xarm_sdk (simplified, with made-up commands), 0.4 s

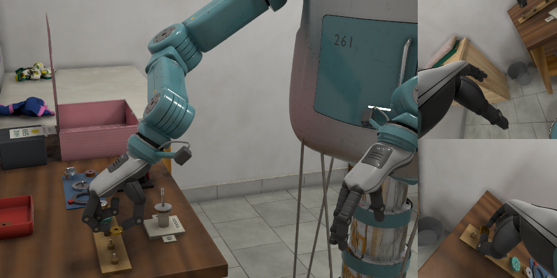R 549 -181 863, 4 7 -100, 92 -40 1, 9, tips 18 29 107, 18 63 109, 6 44 66. L 280 120 899, 0 0 -100, -100 0 0, 96, tips 15 12 123, 21 -106 124, 4 -106 125. Camera 952 517 1306, -63 -71 -33, -75 66 0
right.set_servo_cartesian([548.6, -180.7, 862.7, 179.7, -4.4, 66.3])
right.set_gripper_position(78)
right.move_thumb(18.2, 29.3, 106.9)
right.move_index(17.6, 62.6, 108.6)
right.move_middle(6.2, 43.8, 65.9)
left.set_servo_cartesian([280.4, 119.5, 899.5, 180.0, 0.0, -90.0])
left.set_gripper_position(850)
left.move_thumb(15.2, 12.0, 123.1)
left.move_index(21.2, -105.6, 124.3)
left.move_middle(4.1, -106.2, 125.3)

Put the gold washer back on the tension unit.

right.set_servo_cartesian([468.3, -210.3, 913.4, 180.4, -4.1, 66.2])
right.set_gripper_position(0)
right.move_thumb(18.1, 35.3, 103.8)
right.move_index(18.7, 56.0, 105.8)
right.move_middle(6.2, 44.8, 62.5)
left.set_servo_cartesian([279.9, 119.5, 899.5, 180.0, 0.0, -90.0])
